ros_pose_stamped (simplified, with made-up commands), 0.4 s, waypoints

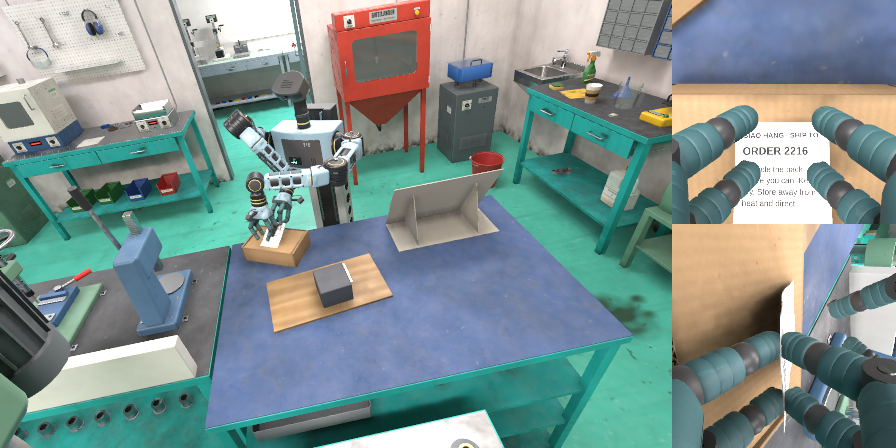R 459 9 118, 87 3 -50, 50 1 87, 0, tips 19 -7 129, 19 5 128, -19 6 129, -19 -6 128. L 558 9 131, 17 0 -99, 2 -100 0, 29, tips 18 23 131, 19 -22 131, -19 -22 131, -19 22 131. Base. Camera 1442 748 936, -73 -35 -58, -34 93 -13
right_pose: {position: {x: 0.4588, y: 0.0093, z: 0.1183}, orientation: {x: 0.604, y: 0.620, z: 0.361, w: 0.347}}
right_gripper: {position: 0.0000}
right_thumb: {thumb_x: 0.0188, thumb_y: -0.0073, thumb_z: 0.1285}
right_index: {index_x: 0.0186, index_y: 0.0046, index_z: 0.1282}
right_middle: {middle_x: -0.0186, middle_y: 0.0059, middle_z: 0.1285}
right_ring: {ring_x: -0.0186, ring_y: -0.0058, ring_z: 0.1284}
left_pose: {position: {x: 0.5580, y: 0.0094, z: 0.1314}, orientation: {x: 0.996, y: 0.010, z: 0.086, w: 0.000}}
left_gripper: {position: 0.0287}
left_thumb: {thumb_x: 0.0184, thumb_y: 0.0228, thumb_z: 0.1310}
left_index: {index_x: 0.0186, index_y: -0.0220, index_z: 0.1312}
left_middle: {middle_x: -0.0186, middle_y: -0.0220, middle_z: 0.1312}
left_ring: {ring_x: -0.0186, ring_y: 0.0219, ring_z: 0.1306}
base: {forward: 0.0000, left: 0.0000, turn_left: 0.000}

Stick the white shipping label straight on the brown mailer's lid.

right_pose: {position: {x: 0.4580, y: 0.0090, z: 0.1037}, orientation: {x: 0.607, y: 0.616, z: 0.358, w: 0.351}}
right_thumb: {thumb_x: 0.0188, thumb_y: -0.0024, thumb_z: 0.1258}
right_index: {index_x: 0.0186, index_y: -0.0048, index_z: 0.1237}
right_middle: {middle_x: -0.0186, middle_y: -0.0053, middle_z: 0.1231}
right_ring: {ring_x: -0.0186, ring_y: 0.0060, ring_z: 0.1224}
left_pose: {position: {x: 0.5595, y: 0.0094, z: 0.0891}, orientation: {x: 0.996, y: 0.011, z: 0.085, w: 0.001}}
left_thumb: {thumb_x: 0.0184, thumb_y: 0.0230, thumb_z: 0.1313}
left_index: {index_x: 0.0186, index_y: -0.0224, index_z: 0.1313}
left_middle: {middle_x: -0.0186, middle_y: -0.0224, middle_z: 0.1313}
base: {forward: 0.0001, left: -0.0001, turn_left: 0.000}
